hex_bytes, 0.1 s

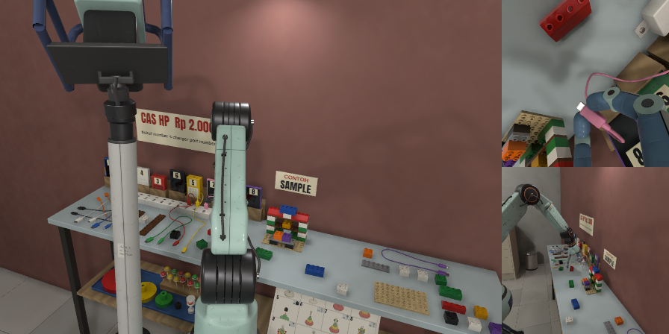R -41 728 1236, 11 92 38, 19 -39 90, 66, tips 0 -99 137, 13 3 137, -12 2 136. Base. Camera 829, 1 39 92, 100 -4 0

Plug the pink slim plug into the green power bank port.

7D575481D92B80F7B2A38800800800800800800800800800800800800
